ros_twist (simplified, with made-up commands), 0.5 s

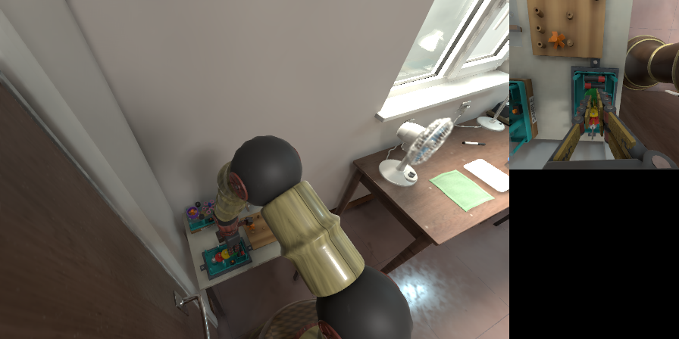R 443 204 73, 0 0 -100, -95 -31 0, 11. Camera 54 181 977, 66 -12 -74, -17 -99 0

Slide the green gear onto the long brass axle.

twist: {linear: {x: 0.001, y: 0.000, z: -0.002}, angular: {x: 0.00, y: 0.00, z: 0.00}}
gripper: {position: 0.021}
